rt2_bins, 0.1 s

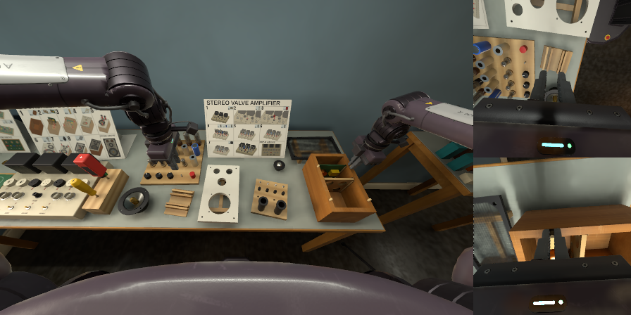R 514 -490 966, -1 0 -100, -100 -1 1, 7. L 429 197 1094, 0 0 -100, -100 0 0, 18. Base. Head 0 52. Camera 131 -2 1509, 61 0 -79, 0 -100 0

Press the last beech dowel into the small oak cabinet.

0 128 128 128 128 128 128 214 128 128 128 128 128 128 214 128 128 128 128 128
